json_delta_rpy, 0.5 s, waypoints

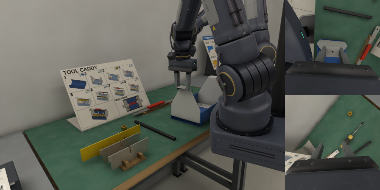R 480 -323 1070, 48 -14 -87, -75 -58 -32, 58. L 314 20 1024, 0 -1 -100, 98 -18 0, 40. Base. Camera -2 778 1253, 55 -78 -30, -83 -55 -6

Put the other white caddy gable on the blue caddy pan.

{"right": {"position": {"x": -0.1, "y": 0.1, "z": 0.1}}, "left": {"position": {"x": 0.2, "y": 0.0, "z": -8.8}, "rotation": {"roll": -0.2, "pitch": 0.0, "yaw": 0.0}, "grip": 0.27}}
